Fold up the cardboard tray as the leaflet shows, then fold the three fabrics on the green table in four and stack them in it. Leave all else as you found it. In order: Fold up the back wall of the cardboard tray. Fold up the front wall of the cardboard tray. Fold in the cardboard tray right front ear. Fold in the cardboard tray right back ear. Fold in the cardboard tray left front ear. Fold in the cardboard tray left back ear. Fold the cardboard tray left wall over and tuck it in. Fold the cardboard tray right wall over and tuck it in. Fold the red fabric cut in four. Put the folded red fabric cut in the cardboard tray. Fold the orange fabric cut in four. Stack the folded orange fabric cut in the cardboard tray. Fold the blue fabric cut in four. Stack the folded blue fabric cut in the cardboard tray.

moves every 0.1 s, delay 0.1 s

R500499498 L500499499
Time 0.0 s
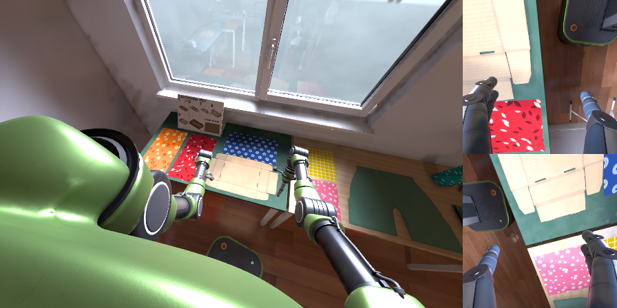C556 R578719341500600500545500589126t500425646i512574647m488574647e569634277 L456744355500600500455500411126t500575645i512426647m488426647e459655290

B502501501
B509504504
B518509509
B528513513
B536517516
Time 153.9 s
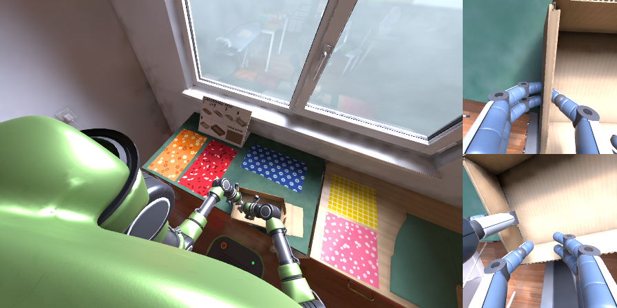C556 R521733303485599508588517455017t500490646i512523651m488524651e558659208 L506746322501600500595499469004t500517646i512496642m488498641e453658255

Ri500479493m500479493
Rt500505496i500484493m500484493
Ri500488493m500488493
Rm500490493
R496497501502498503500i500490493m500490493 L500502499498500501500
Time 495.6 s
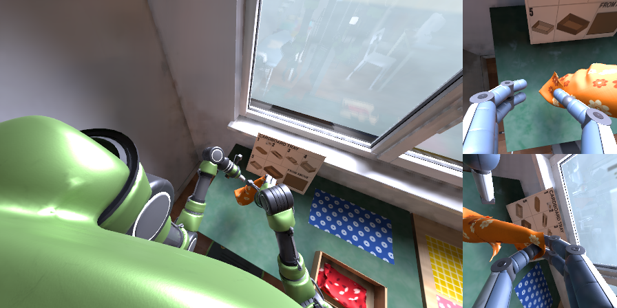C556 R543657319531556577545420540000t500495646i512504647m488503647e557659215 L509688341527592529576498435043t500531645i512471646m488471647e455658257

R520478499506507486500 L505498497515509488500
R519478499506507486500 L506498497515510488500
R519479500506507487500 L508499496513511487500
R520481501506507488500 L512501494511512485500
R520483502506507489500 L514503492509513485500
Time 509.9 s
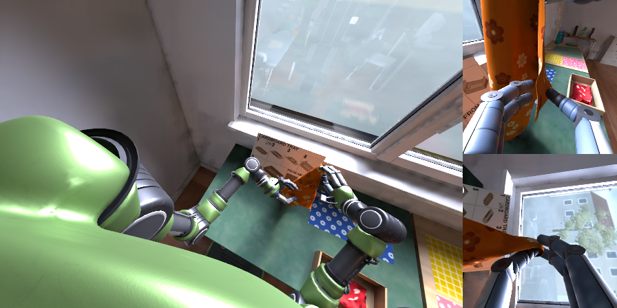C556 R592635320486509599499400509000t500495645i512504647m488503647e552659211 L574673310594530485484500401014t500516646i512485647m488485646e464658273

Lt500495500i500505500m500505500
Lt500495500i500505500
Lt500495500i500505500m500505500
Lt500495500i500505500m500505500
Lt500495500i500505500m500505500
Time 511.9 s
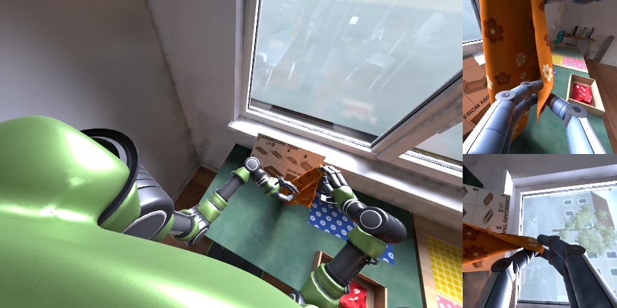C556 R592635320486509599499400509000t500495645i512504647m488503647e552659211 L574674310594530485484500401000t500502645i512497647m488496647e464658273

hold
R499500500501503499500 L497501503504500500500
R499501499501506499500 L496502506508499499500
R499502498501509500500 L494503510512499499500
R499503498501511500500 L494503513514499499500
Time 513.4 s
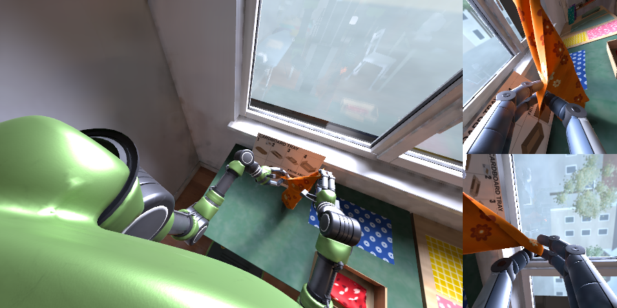C556 R592640317537507593501400507000t500496645i512504647m488503647e549655192 L566672333595529509489559420000t500502645i512498647m488496647e464658274

R493501485501519500500 L495473525524498498500
R492500484501519500500 L497471521524498499500
R491499482501519499500 L498468515524498499500
R490498480501519499500 L499466509523498499500
R489498478501518499500 L498466502523498498500
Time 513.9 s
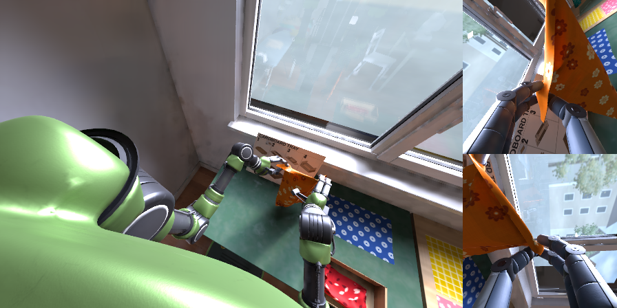C556 R589640310560506579502400505000t500496645i512504647m488502647e556655188 L565659342596522520492583445000t500502645i512497648m488496647e464658274

R489498477501518500500 L499467498522498498500
R489498477501518500500 L499469493522498498500
R489497477501517500500 L500471490521498499500
R489497477501516499500 L499474488520498499500
R489497478501515499500 L498477486519499499500
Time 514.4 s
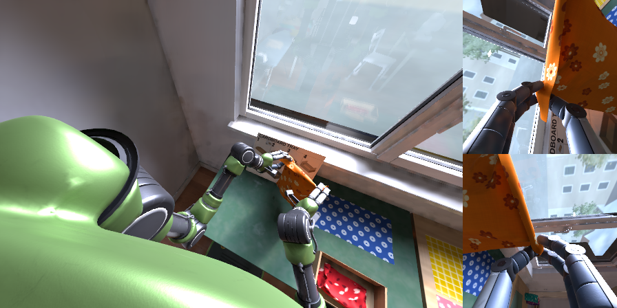C556 R586639300578505562503400503000t500496645i512504647m488502647e563655190 L565647340595513528495596473000t500501645i512498647m488495647e461659270

R489497479501515499500t500528481 L498479484518499498500
R490497480501514500500 L498481484516499498500
R491497482501512500500 L498484485514499499500
R492498485501510500500 L498487487512499499500
R494499489 L498491491508500499500
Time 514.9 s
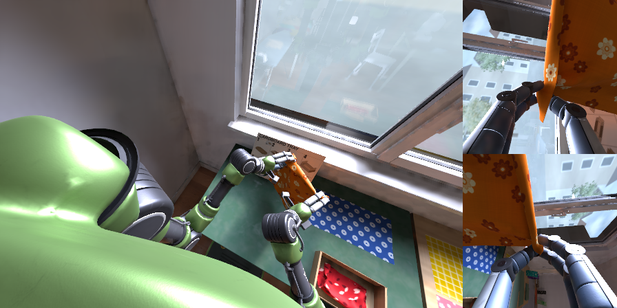C556 R582638292588503547503400502000t500496645i512504647m488502647e566656196 L564639334595505531497600495000t500501645i512498647m488495647e457659265

R497499494500504500500 L499495495505500499500
hold
hold
hold
hold
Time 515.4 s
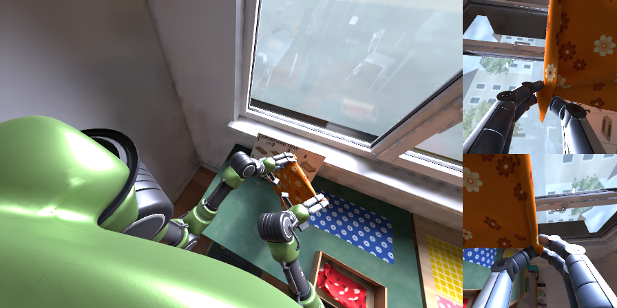C556 R581638291590504544503400502000t500496645i512504647m488502647e565656197 L564638333595503531497600499000t500501645i512498647m488495647e456659264

hold
hold
hold
hold
hold
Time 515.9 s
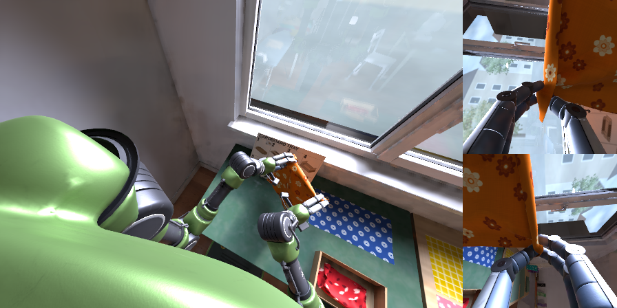C556 R581638291590504544503400502000t500496645i512504647m488502647e565656197 L564638333595503531497600499000t500501645i512498647m488495647e456659264

hold
hold
hold
hold
hold
hold
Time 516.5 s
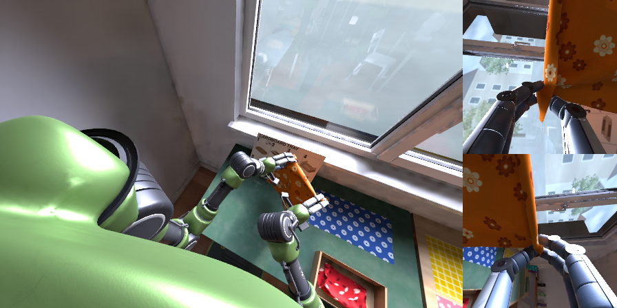C556 R581638291590504544503400502000t500496645i512504647m488502647e565656197 L564638333595503531497600499000t500501645i512498647m488495647e456659264

hold
hold
hold
hold
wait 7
R500505499501499503500 L499510498500500503500
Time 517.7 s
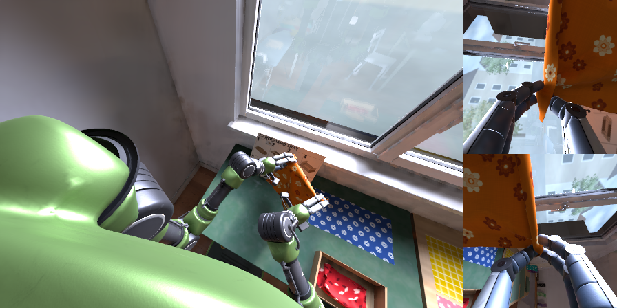C556 R581638291590504544503400502000t500496645i512504647m488502647e565656197 L564638333595503531497600499000t500501645i512498647m488495647e456659264

R500511499502499505500 L499520498500499505500
R500516499503499507500 L499529498501499506500
R499518499504499508500 L498531497501499506500
R494519497504500508500 L493529496500499506500
R489521495503500508500 L488527494499499505500
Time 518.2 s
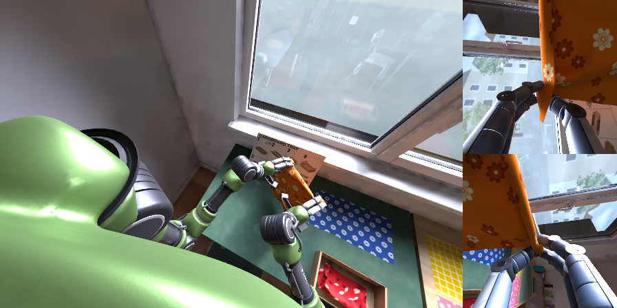C556 R581644291589510545512401498000t500496645i512504647m488502647e567656193 L564649333594510532490599499000t500501645i512498647m488495647e453659262

R484522493503500507500 L484524493499499505500
R482522492503500506500 L481523492499500504500
R477521490502500506500 L476521489499500504500
R472520487502500506500 L470519487498499504500
R468519486501500506500 L466518486498499504500
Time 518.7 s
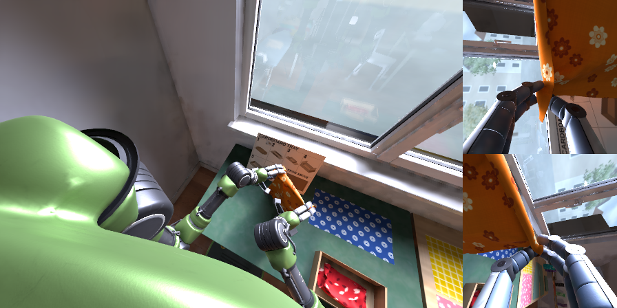C556 R573653287588516545521403494000t500496645i512504647m488502647e571655192 L555659329593517532484599497000t500501645i512498647m488495647e446658255

R466518485501500505500 L465518485498499504500
R466518485501500505500 L465518485499499504500
R466518486501500505500 L465518485499499504500
R467521486500500507500 L466521486498499505500
R468523487498500509500 L468523487497500507500
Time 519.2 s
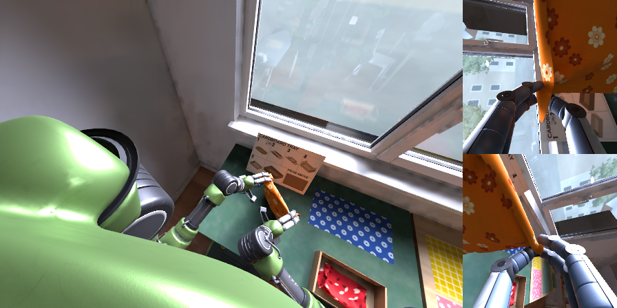C556 R559662282586522546529404493000t500496645i512504647m488502647e576655197 L541667323592523533478597494000t500501644i512498647m488495647e437654243

R469526486497501510500 L469526487496500509500t500473481
R469526487496501510500 L470526487496501510500
R469527487495501510500 L470527487496501510500
R469526487495501510500 L470527488496501510500
R469526487496501510500 L470527488496500510500
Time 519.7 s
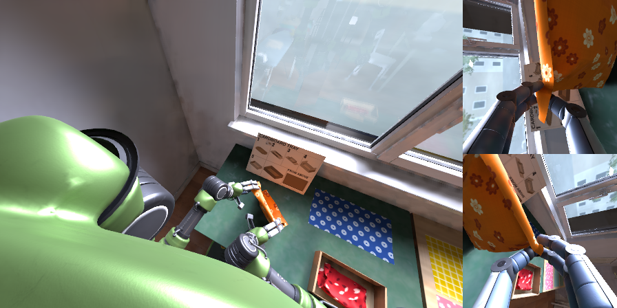C556 R546673276583536543541409497000t500496645i512504647m488502647e575656203 L528678318588537530465593489000t500501644i512498647m488495647e435650234

R470527487496500510500 L470527488496500510500
R472527488494500511500 L473527489496500511500
R474528488492499511500 L475528489495501512500
R475528489491498512500 L477528490495501513500
R476528490491498512500 L477528491494501513500
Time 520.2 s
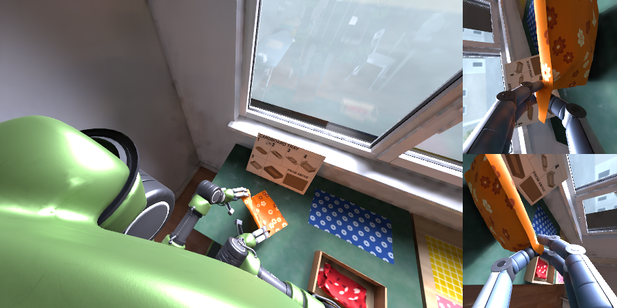C556 R533686271575553539556417507000t500496645i512504647m488502647e573657206 L515691313580554526449584483000t500501644i512498647m488495647e435648228

R477528490491498512500 L477528491494501513500
R477528490491498512500 L477528491494500513500
R477528490491498512500 L477529491495500514500
R478527490491498511500 L479527491495500513500
R484519493493498508500 L485519493497501510500
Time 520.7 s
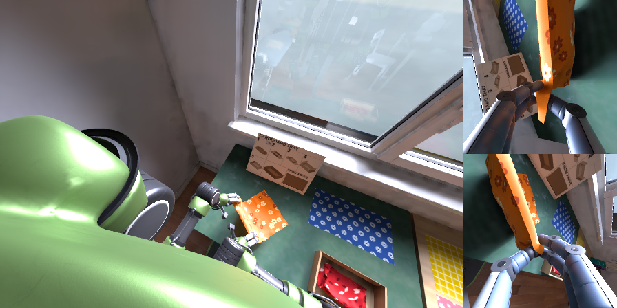C556 R524697267565568534567428517000t500497644i512504647m488502647e572657207 L506702310570568521436573477000t500500644i512498647m488495647e435648227

hold
L498503499
R500500499500500501500 L500501500
hold
hold
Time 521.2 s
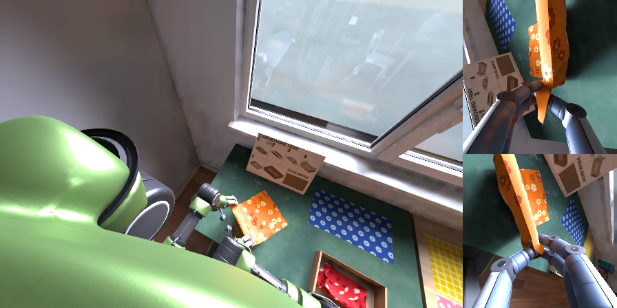C556 R522700266562572532570431520000t500497644i512504647m488502647e572657207 L504705309567572520432570477000t500500644i512498647m488495647e435648228

hold
hold
L501500500
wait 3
R515504505500498501500 L511502504500498501500
R529508510500496502500 L521504508500496502500
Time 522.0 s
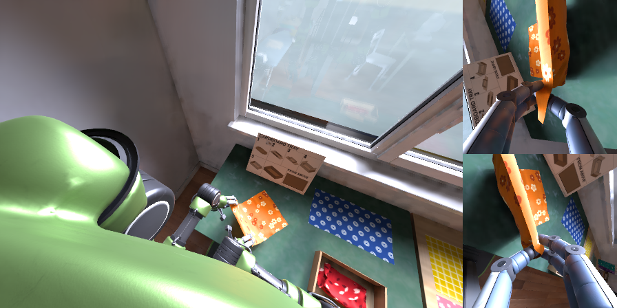C556 R522700267562572532570431520000t500497644i512504647m488502647e572657206 L505705309567572520432570476000t500500644i512498647m488495647e435648229

R542511514500494503500 L530506511500494503500
R545512515500494504500 L533507512500494504500
R544513516500495504500 L534509514500496504500
R542514517499496504500 L535511516499497504500
R539514519498497503500 L535512518498498503500
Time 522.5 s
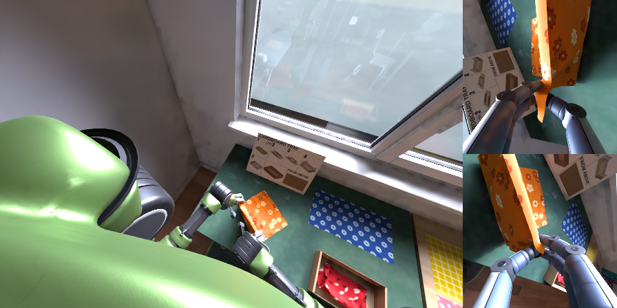C556 R538705273556575536571435525000t500497644i512504647m488502647e576654192 L517708314562575524431566472000t500500644i512498647m488495647e436654244

R538514519498498503500 L534513518497499503500
R534516517498499503500 L530515516497499504500
R530519515497499503500 L527517514497499504500
R527521513497498503500 L524519513497499504500
R526521513497498504500 L524519512497500504500
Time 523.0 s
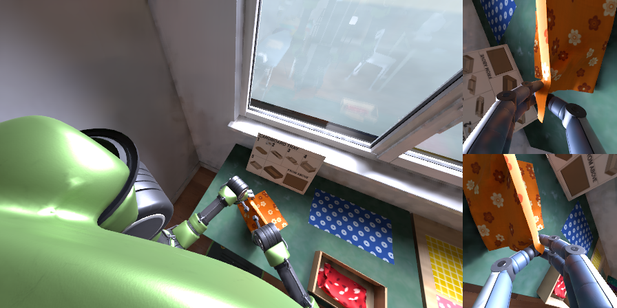C556 R552712280551579534574439529000t500497644i512504647m488502647e567653186 L530715320557579523428562468000t500500644i512497647m488495647e448658257

R526521512497498504500 L523519512497500504500
R525521512497498504500 L523519512497499504500
R523522511497498504500 L521521511497499505500
R521524510497499505500 L519522510496498505500
R519525509497499505500 L517523508496498506500
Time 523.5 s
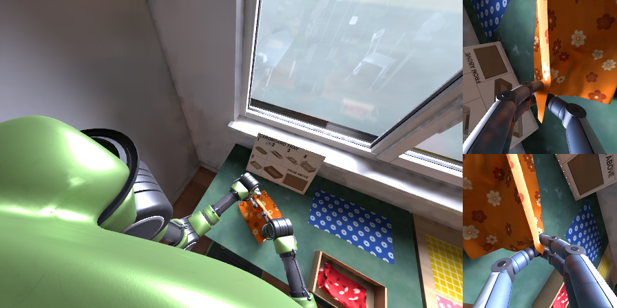C556 R562721285546583531576445534000t500497644i512504647m488503647e558655189 L540724325552583519425555465000t500500644i512497647m488495647e459659267

R518525509497499506500 L516523508496498506500
R518525509496499506500 L516523508496498506500
R517525509496499506500 L516523508496499506500
R515525507496499505500 L514523507496499506500
R513525505496498505500 L511523506496500507500
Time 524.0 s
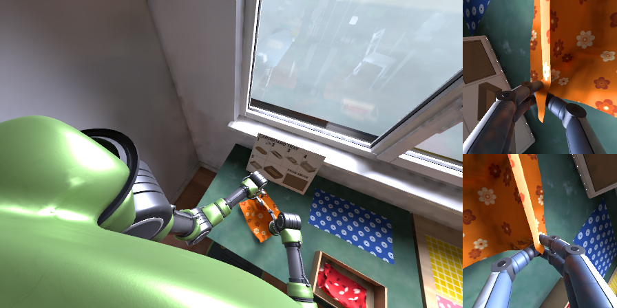C556 R570733290537589527581455538000t500497644i512504647m488503647e554657198 L547735329544589515421546459000t500500644i512497647m488495647e471657276

R511524504496497506500 L509522504497500507500
R509523503496497506500 L508521504497500506500t500474482
R506516503 L506514502498500504500
hold
hold
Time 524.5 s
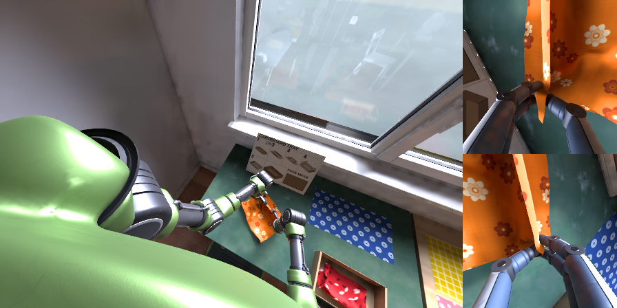C556 R574742291530592524582462543000t500497644i512504647m488503647e553658205 L550743331537592511418538458000t500500644i512497647m488495647e479655282

hold
hold
L499500500
R500500499 L500501500500499501500
R504506500499500502500 L503505502499499502500
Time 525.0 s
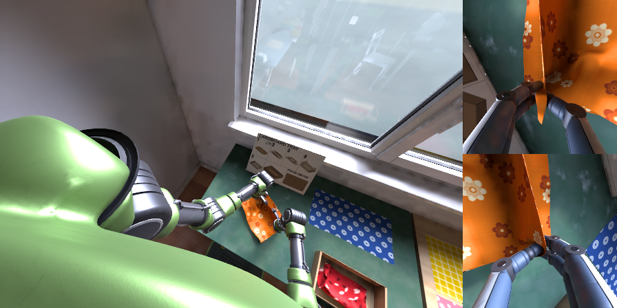C556 R574742291530592523582462543000t500497644i512504647m488502647e554658205 L550743331537592511418538458000t500500644i512497647m488495647e480655283

R508512501498500503500 L506509503498500504500
R510516503497500505500 L508513505498500505500
R509516504497500505500 L508514505498500505500
R506511502 L505510503498500504500
hold
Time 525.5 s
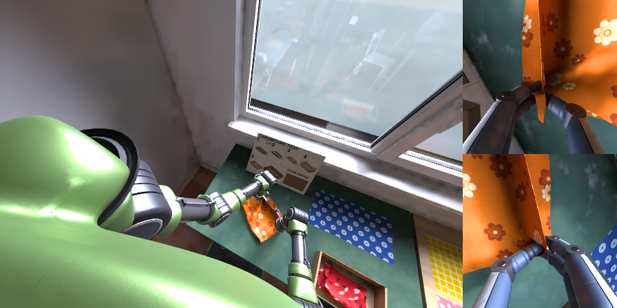C556 R577747292525595520584468544000t500497644i512504647m488503647e555659211 L553747332532594509416532456000t500500644i512497647m488495647e489650289

L500501499
hold
hold
hold
hold
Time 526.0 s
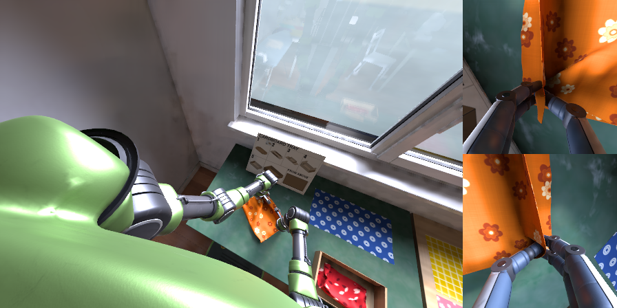C556 R577748292525595520584469544000t500497644i512504647m488502647e555659212 L553748332530595508416531456000t500500644i512497647m488495647e490650290

hold
hold
R500499499t500524485i500478487m500479487 L499498500t500478485i500521487m500522487
R501498500t500507494i500494494m500495494 L501497501t500496495i500505494m500506494
R503496501t500486500i500513498m500514499 L503496502t500517501i500486499m500488499
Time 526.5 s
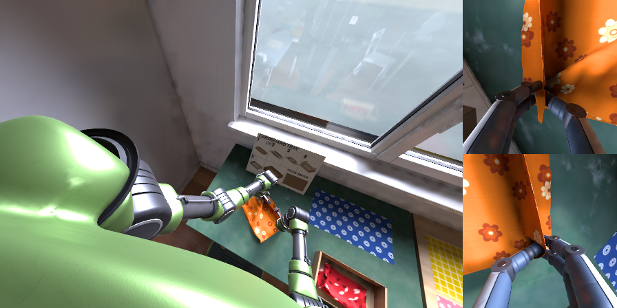C556 R577748292525595520584469544000t500497644i512505647m488503647e555659212 L553748332530595508416531456000t500500643i512497647m488495647e490650290

R505494502t500479501i500515499m500516499 L505495503t500523502i500485499m500485499
R507493503t500475503i500520500m500521500 L506493503t500527503i500479500m500480500
R508492504t500485502i500513501m500515501 L508492503t500517502m500486501
R510493506t500495501i500506501m500508501 L510492504t500506501i500492501m500493501
R511494506 L512494505500500499500m500499500
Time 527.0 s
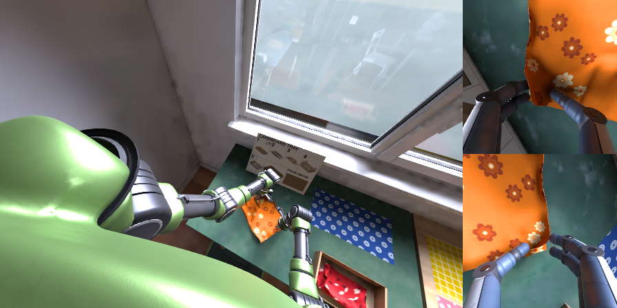C556 R580745294524595520584469544033t500474645i512524646m488524647e555659213 L556745334530595508416531456034t500527645i512476646m488475647e492648291

R512497506501500499500 L514497507i500500501
R512499506m500499500 L515499508501500498500t500499500i500501500
R512502506501500498500 L516502508501500497500
R511504506501500497500 L514504507502500497500
R509507505502500497500 L510507505502500497500
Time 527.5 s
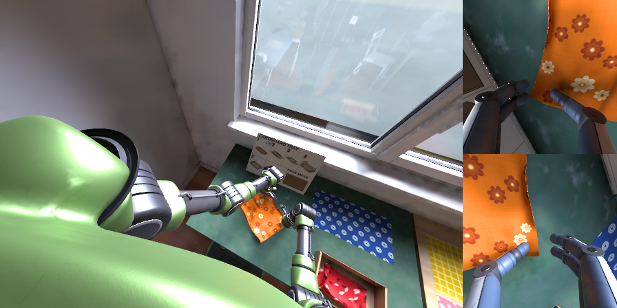C556 R586746297527594521584466544032t500475646i512524647m488524647e556659216 L563746337533594509417534457033t500525646i512476647m488476646e499644296

R507506504502500497500 L508505504
R506498502502500497500 L505497503501500497500
R504485502501500497500 L503485502501500497500
R500470500502500496500 L499470500502500496500
R496461498502500496500 L496461497502500496500
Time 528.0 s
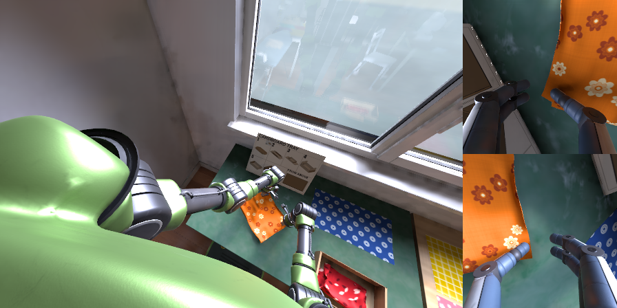C556 R588743298530592523582462543032t500475646i512524647m488524647e555659215 L565743339537592511418538457032t500525646i512476647m488476646e497644295

R495468497 L495467497502500496500
R497481498501500498500
hold
hold
hold
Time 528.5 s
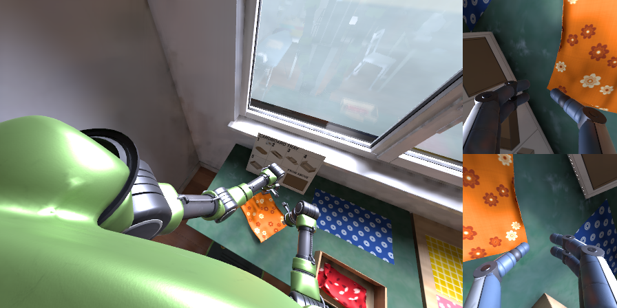C556 R588735298533591525581459542032t500475646i512524647m488524647e555659212 L565735339540591512419541458032t500525646i512476647m488476646e491649290

hold
hold
hold
R498499499 L498498498
L498498498
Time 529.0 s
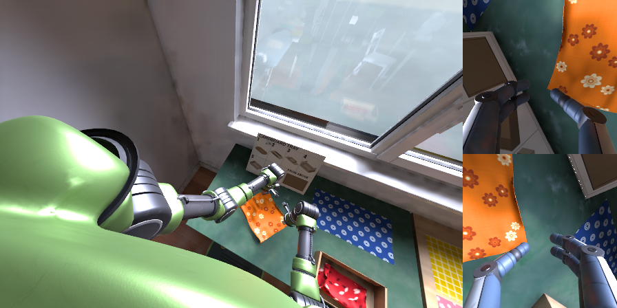C556 R588735298533591525581459542032t500475646i512524647m488524647e555659212 L565735338540591512419541458032t500525646i512476647m488476646e491649290

hold
R499499500
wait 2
R497499499499493501500t500494500i500506500m500506500 L489499492499493502500t500506500i500494500m500493500
R494498499498486502500t500487500i500513500m500513500 L478499484498486503500t500513500i500487500m500487500
R492498499497480504500 L470498478497480504500
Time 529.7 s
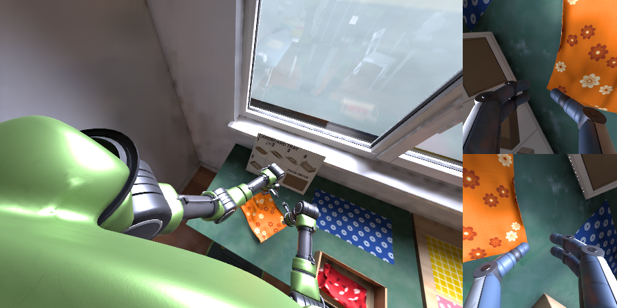C556 R587735298531591525580460545037t500472646i512526647m488526647e554659212 L563735337538591513420540455037t500528646i512474647m488474646e488651288

R491497499497478504500 L468498477497478503500
R491498499497477504500 L468497477497477503500
R492498499497477504500 L468499477496477503500
R492500501496478504500 L470500476496478503500
R491501503496478503500 L472501476495478503500
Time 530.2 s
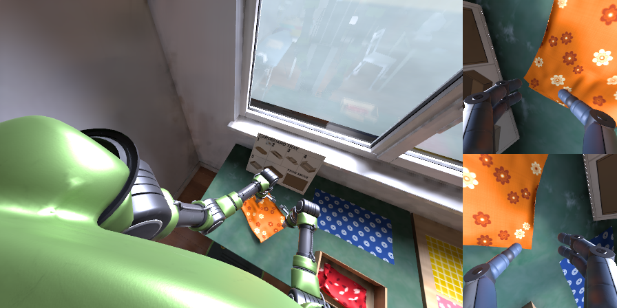C556 R583734298515594529561467572058t500462646i512536647m488536647e556659215 L549734327527594520439533428058t500538646i512463647m488464646e476656279

R490502505496478503500 L474502475495478503500
R490502506496478502500 L475502474495478502500
R490502506496478503500 L474503474495478502500
R490502507495477502500 L475502474496478502500
R490503508495477502500 L479503475495478502500
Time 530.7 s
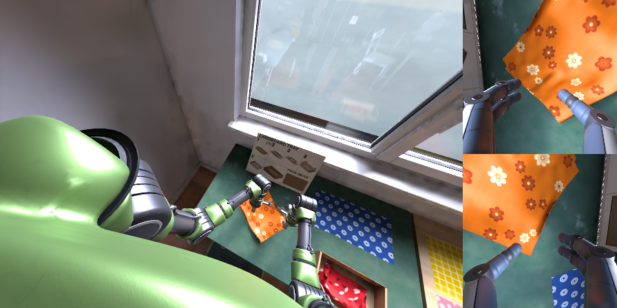C556 R579735300504596527538473588058t500462646i512537647m488536647e558659221 L539735317518596521462526411058t500538646i512463647m488464646e466658271

R491503510495477501500 L485504476495478501500
R492504511495478501500 L489505477495478500500
R492504512495478501500 L490505478495478500500
R492505512495478501500 L490505478495478500500
R492505512495478501500 L490505478495478500500
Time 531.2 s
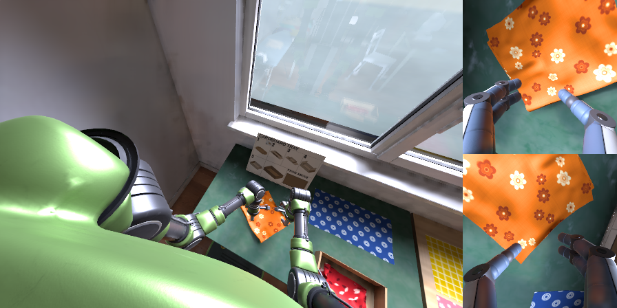C556 R576737304494598520508481598058t500462646i512537647m488536647e560658230 L533737308510598519492519402058t500538646i512463647m488464646e459659266

R491505513495478500500 L493506479494478499500
R491506514494478499500 L497507480494478498500
R490507514494478499500 L500507481494477498500
R491507514494478498500 L501507482494477498500
R491507514494477499500 L502507482494478498500
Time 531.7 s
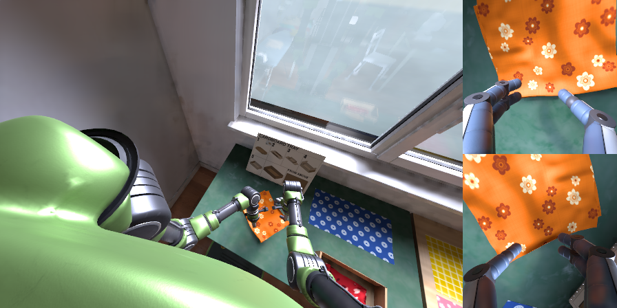C556 R572740310489599507473490596058t500462646i512537647m488536647e560655242 L531740299506599512528510405058t500538646i512463647m488464646e454659263

R491506513495478499500 L501507483495479498500
R493504509496485499500 L501505487496485498500
hold
hold
hold
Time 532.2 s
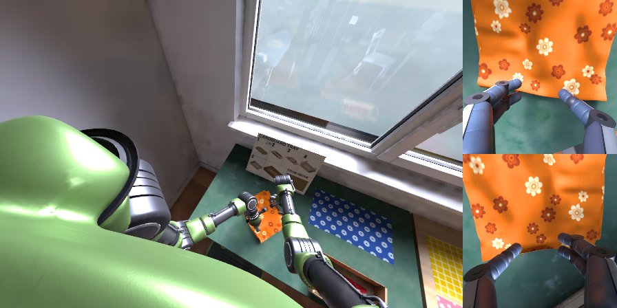C556 R570742314490599500454495589058t500462646i512537647m488536647e560652250 L532742294505600508546505411058t500538646i512463647m488464646e451659261

hold
hold
hold
R501500500 L500500500
hold
L501500500
